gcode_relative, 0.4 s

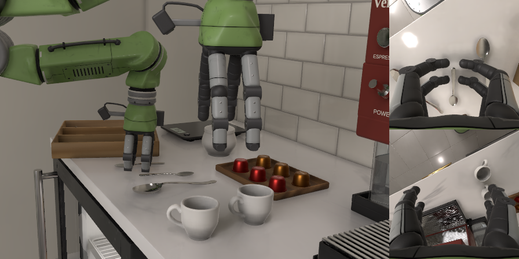R 526 -400 212, 0 0 -100, 39 92 0, 126, tips 18 -74 147, 18 74 147, -18 74 147, -18 -74 147. L 581 24 13, -5 2 -100, 47 88 0, 15, tips 18 16 130, 18 -16 131, -18 -16 131, -18 16 131. Camera 219 -867 340, 48 85 -24, 87 -48 2

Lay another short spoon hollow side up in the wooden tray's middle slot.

T2 G91 G1 X0.1 Y0.9 Z-12.2 A0.0 B0.0 C0.0 S15.6
